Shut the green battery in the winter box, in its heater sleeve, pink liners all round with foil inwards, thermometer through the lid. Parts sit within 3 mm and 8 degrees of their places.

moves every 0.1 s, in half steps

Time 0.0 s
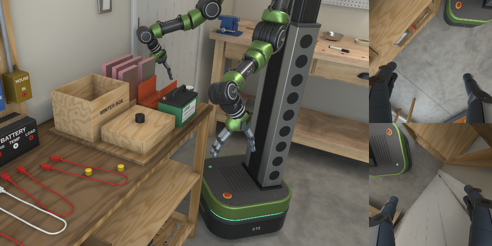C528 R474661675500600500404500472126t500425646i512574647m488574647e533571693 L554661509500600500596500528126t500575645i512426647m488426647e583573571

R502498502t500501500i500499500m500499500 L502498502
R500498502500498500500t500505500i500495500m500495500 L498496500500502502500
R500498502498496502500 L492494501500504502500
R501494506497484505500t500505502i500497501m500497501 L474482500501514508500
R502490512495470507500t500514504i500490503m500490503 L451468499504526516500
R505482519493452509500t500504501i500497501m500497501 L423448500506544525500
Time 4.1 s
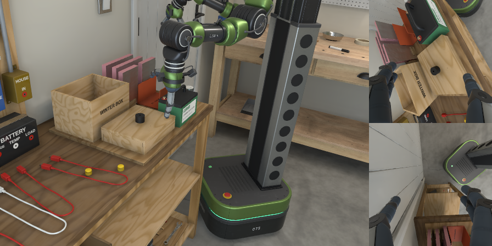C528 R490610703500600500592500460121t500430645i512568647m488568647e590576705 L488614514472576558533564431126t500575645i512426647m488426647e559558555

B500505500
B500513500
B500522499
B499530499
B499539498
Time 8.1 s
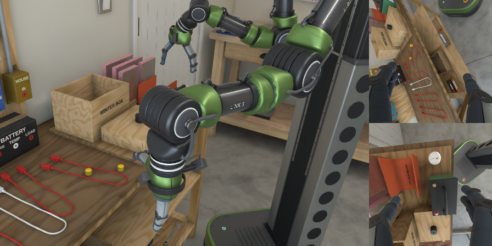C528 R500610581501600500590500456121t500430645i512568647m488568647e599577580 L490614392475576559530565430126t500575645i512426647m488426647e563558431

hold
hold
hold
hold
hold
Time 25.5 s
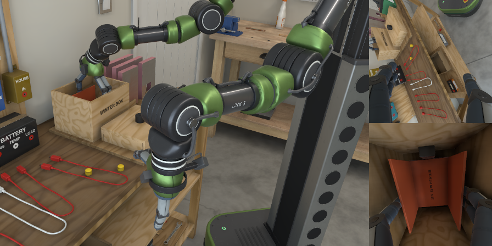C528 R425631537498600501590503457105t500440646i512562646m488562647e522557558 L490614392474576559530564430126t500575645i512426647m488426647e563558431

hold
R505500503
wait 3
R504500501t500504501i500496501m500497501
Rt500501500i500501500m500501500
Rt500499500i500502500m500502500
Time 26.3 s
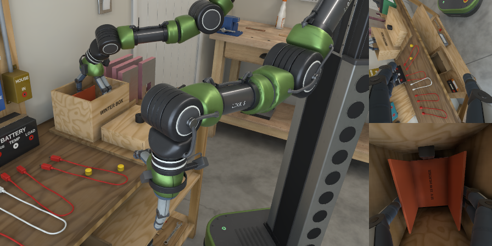C528 R425631537498600501590503457107t500439645i512563646m488563647e522557558 L490614392474576559530564430126t500575645i512426647m488426647e563558431

Rt500498500i500503500m500503500
Rt500497500i500504500m500504500
Rt500497500i500504500m500504500
Ri500504499m500504499
Ri500504499m500504499
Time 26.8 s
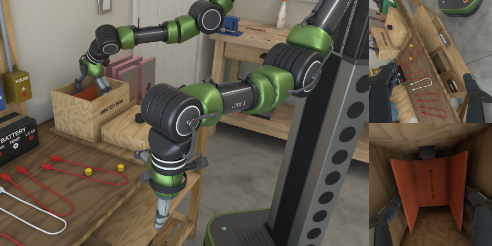C528 R425631537498600501590503457114t500435645i512566647m488566647e522557558 L490614392474576559530564430126t500575645i512426647m488426647e563558431

R504498501i500504499
R504494501i500504499
R504482501m500503499
R504464501m500503499
R502442502i500504499
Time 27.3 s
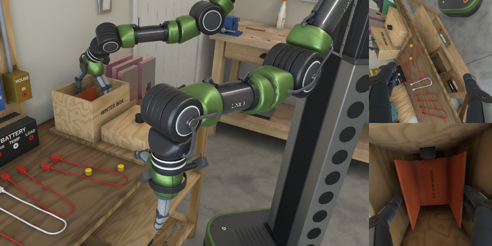C528 R425629537497600501590503457116t500435645i512567646m488568647e523558558 L490614392474576559530564430126t500575645i512426647m488426647e563558431

R502424502
R502418502i500503499
R502422502
R502438502t500498500i500497500m500497500
R500458502
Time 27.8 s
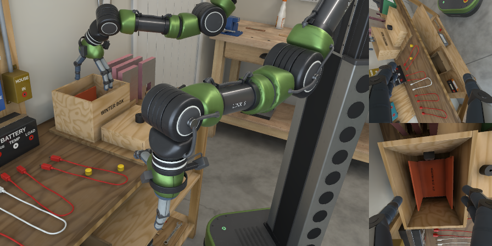C528 R425615537497600501590503457118t500434645i512569646m488569646e524559558 L491614392474576559530564430126t500575645i512426647m488426647e563558431

R500476502i500497501
hold
hold
Ri500499500
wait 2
R503502504
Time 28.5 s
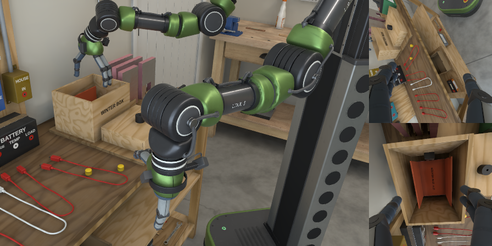C528 R425612537497600501590503457116t500433645i512566646m488566646e524559558 L490614392474576559530564430126t500575645i512426647m488426647e563558431

R503506504
R505518503500500498500
R504530501497500496500
R504538501
R504540501497500496500
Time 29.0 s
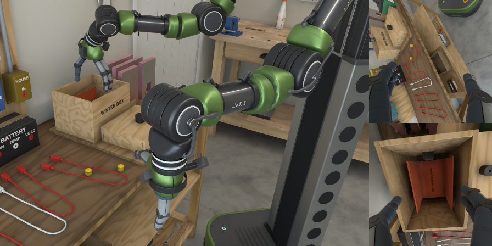C528 R426617536499600501590501457116t500433645i512566646m488566646e524559558 L490614392474576559530564430126t500575645i512426647m488426647e563558431

R504536501
R504532501
R504530501
R504528501
R504524501
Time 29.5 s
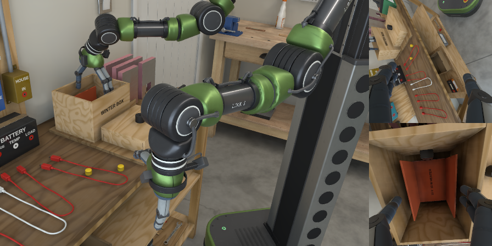C528 R426624536500600500590500457116t500433645i512565647m488565646e523558558 L490614392474576559530564430126t500575645i512426647m488426647e563558431

R504520501
R506522501m500501500
R506526501m500502500
R506528501i500502500
R504528501i500503500m500503500
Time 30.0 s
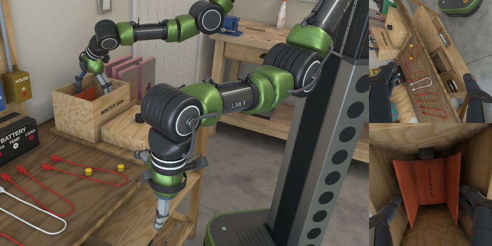C528 R426629537500600500590500457115t500433645i512565647m488565647e522557558 L490614392474577559530564430126t500575645i512426647m488426647e563558431

R504522501
R504516501i500503499
Rm500502499
hold
hold
hold
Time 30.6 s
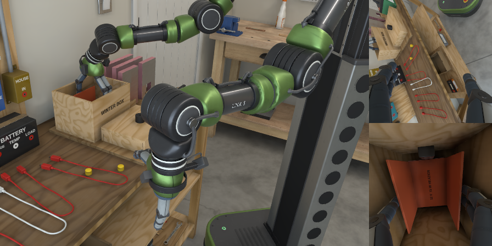C528 R426631536500600500590500457116t500433645i512566647m488566647e522557558 L490614392474576559530564430126t500575645i512426647m488426647e563558431

R504496501
R504492501
R504484501
R502474502
R502464502
R502454502i500501499
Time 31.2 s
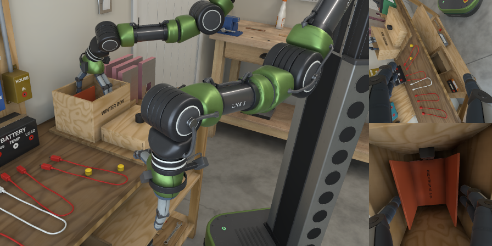C528 R426628536500600500590500457117t500433645i512566647m488566647e523558558 L490614392474576559530564430126t500575645i512426647m488426647e563558431

R502442502m500501499
R502432502
R502430502
R503436504i500499500m500499500
R503452504i500499501m500499501
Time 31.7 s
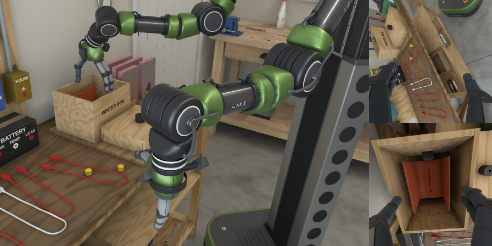C528 R426616536500600500590500457117t500433645i512567646m488567646e524559558 L490614392474576559530564430126t500575645i512426647m488426647e563558431

R501470504
hold
R500492502
R502496502
hold
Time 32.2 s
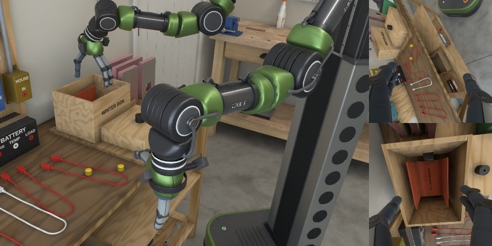C528 R426613536500600500590500457117t500433645i512566647m488566647e524558558 L490614392474576559530564430126t500575645i512426647m488426647e563558431

hold
hold
R505498503t500509500i500492500m500492500
R509496505t500513500i500488500m500488500
R522494509t500512500i500489500m500489500
R534490513500502500500t500512500i500489500m500489500
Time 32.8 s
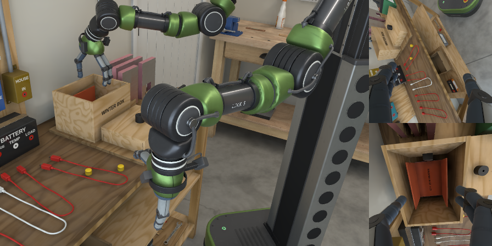C528 R426612537500600500590500457098t500443645i512557647m488557647e525559559 L490614392474576559530564430126t500575645i512426647m488426647e563558431

R551490519t500512500i500489500m500489500
R564492523500504500500t500512500i500489500m500489500
R575496525500504500500t500512500i500488500m500488500
R579498526t500512500i500488500m500488500
R579500528t500512500i500488500m500488500
